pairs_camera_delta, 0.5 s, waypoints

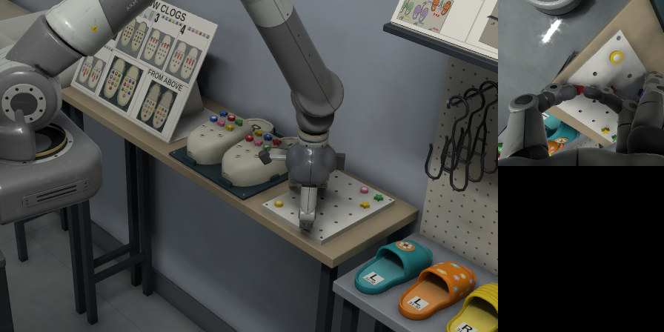R 116 104 1683, -4 86 51, 8 -50 86, 10, tips 0 -19 157, 30 115 165, 0 14 160, -30 115 165. Camera 941, 4 -86 -50

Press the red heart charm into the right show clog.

position x=+0 y=-5 z=-3 rotation rx=-0.1 ry=+0.1 rz=-0.1 grip=-10 thumb thumb_x=+0 thumb_y=+2 thumb_z=-1 index index_x=+0 index_y=-5 index_z=+4 middle middle_x=+0 middle_y=-3 middle_z=-1 ring ring_x=+0 ring_y=-11 ring_z=+7
